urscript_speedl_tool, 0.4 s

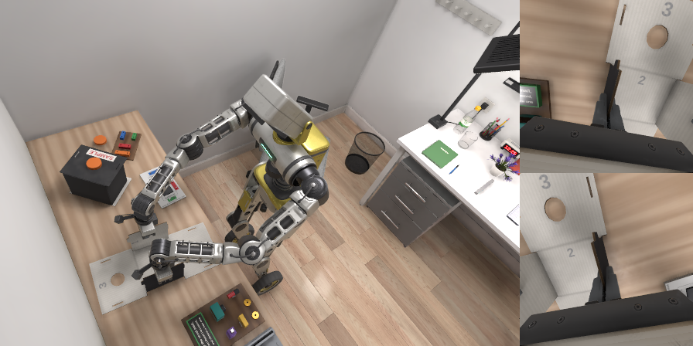R -239 1239 613, -6 100 -3, -47 0 88, 2. L -155 1240 454, -6 100 -4, -47 0 88, 2. Base. Camera 2141, 13 78 61, 99 -17 0

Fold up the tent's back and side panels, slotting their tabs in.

speedl(in_tool([-0.032, 0.002, -0.028, -0.01, 0.34, 0.00]), a=5) # right
rq_move(255) # right
speedl(in_tool([-0.030, 0.000, -0.029, 0.00, 0.33, -0.01]), a=5) # left
rq_move(255) # left
set_base([0.000, 0.000, 0.000])
